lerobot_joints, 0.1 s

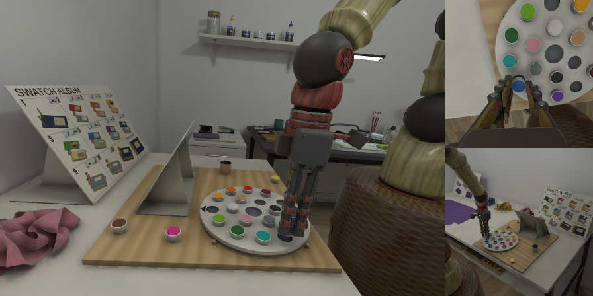R joints -47 2 31 111 0 36 29, 331 328 69, 0 0 -100, 32 -95 0, 26. Torso joints 134. Base. Camera 334 701 299, 35 -89 -28, -92 -38 8
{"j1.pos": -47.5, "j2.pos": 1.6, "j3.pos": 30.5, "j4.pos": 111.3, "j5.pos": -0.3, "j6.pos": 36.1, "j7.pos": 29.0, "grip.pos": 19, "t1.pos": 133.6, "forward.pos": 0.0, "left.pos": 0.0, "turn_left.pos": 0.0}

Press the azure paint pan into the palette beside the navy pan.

{"j1.pos": -47.3, "j2.pos": 2.5, "j3.pos": 31.0, "j4.pos": 111.0, "j5.pos": -0.3, "j6.pos": 35.1, "j7.pos": 28.8, "grip.pos": 13, "t1.pos": 133.6, "forward.pos": 0.1, "left.pos": 0.0, "turn_left.pos": 0.0}
